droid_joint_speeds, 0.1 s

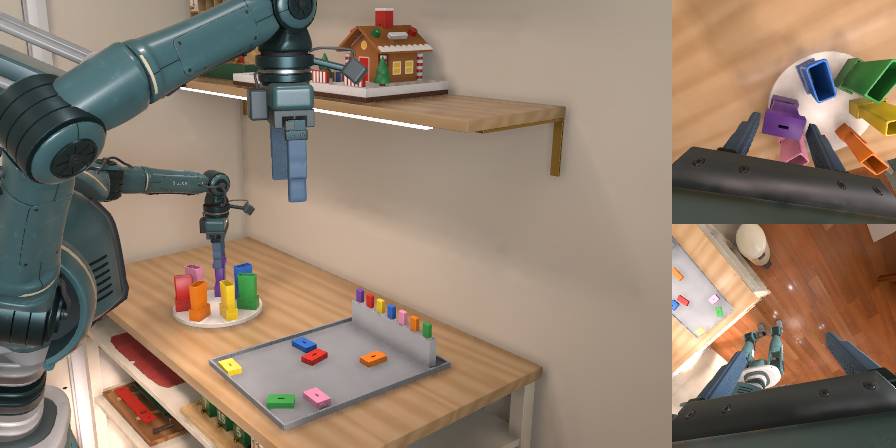R joints -16 144 43 78 -39 110 -153, 388 -283 540, 0 0 -100, 0 -100 0, 110. L joints 80 84 -91 60 -86 79 -36, 361 678 113, 0 1 -100, -20 -98 -1, 64. Torso joints 471. Base. Camera 245 -1128 737, 23 93 -28, 97 -24 -1

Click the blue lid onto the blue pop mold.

[-0.01, 0.00, 0.00, -0.01, 0.00, 0.00, -0.01, 0.00, 0.16, 0.05, 0.16, 0.61, -0.21, 0.26, 0.23, 0.41, 0.000, 0.000, 0.000, 0.00]
